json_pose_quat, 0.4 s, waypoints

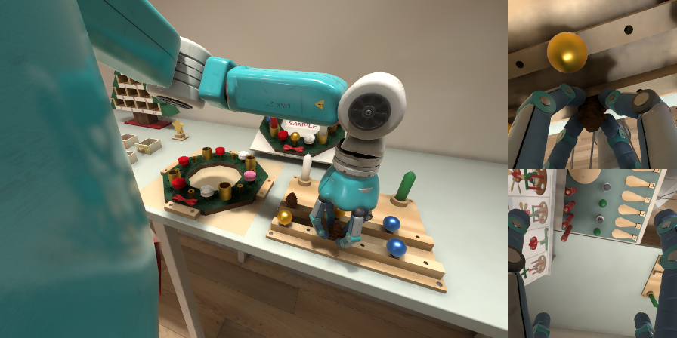R 521 -255 407, 0 0 -100, 0 100 0, 126, tips 0 -73 123, 72 0 123, 0 72 123, -72 0 123. L 387 216 33, 0 0 -100, 89 -46 0, 22, tips 0 17 124, 18 0 124, 0 -18 124, -18 0 124. Base. Head 57 31. Camera 126 75 314, 47 72 -51, 83 -55 0
{"right": {"position": [0.521, -0.255, 0.407], "rotation": [0.000, 0.000, -1.000, 0.000], "gripper": 0.126, "thumb": [0.000, -0.073, 0.123], "index": [0.072, 0.000, 0.123], "middle": [0.000, 0.072, 0.123], "ring": [-0.072, 0.000, 0.123]}, "left": {"position": [0.387, 0.216, 0.033], "rotation": [0.002, -0.855, -0.518, 0.002], "gripper": 0.022, "thumb": [0.000, 0.017, 0.124], "index": [0.018, 0.000, 0.124], "middle": [0.000, -0.018, 0.124], "ring": [-0.018, 0.000, 0.124]}, "base": [0.000, 0.000, 0.000], "head": [0.988, 0.540]}

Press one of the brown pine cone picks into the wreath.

{"left": {"position": [0.387, 0.217, 0.063], "rotation": [0.002, -0.857, -0.515, 0.002], "gripper": 0.005, "thumb": [0.000, 0.005, 0.116], "index": [-0.002, 0.000, 0.113], "middle": [0.000, 0.001, 0.113], "ring": [0.001, 0.000, 0.113]}, "head": [0.987, 0.540]}
